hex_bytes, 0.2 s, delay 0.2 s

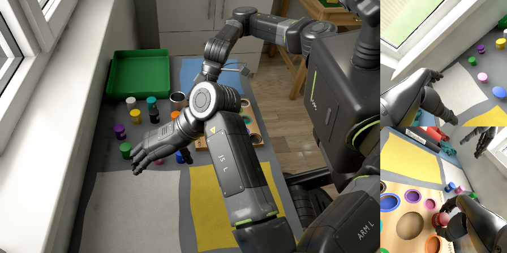R 48 643 629, 0 100 0, -49 0 -87, 32, tips 15 23 124, 24 70 125, 6 70 125, -10 43 56, -22 42 51. L -59 510 358, 0 100 0, 100 0 2, 96, tips 15 12 123, 21 -106 124, 4 -106 125, -13 -107 122, -28 -104 102. Base. Camera 687, 0 74 67, 100 0 0

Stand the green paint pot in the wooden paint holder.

8008008008008008008868008008008008008008008008008017F28357F97F4832800800800800800800000800800800800800800800800800800800800800800800800800800
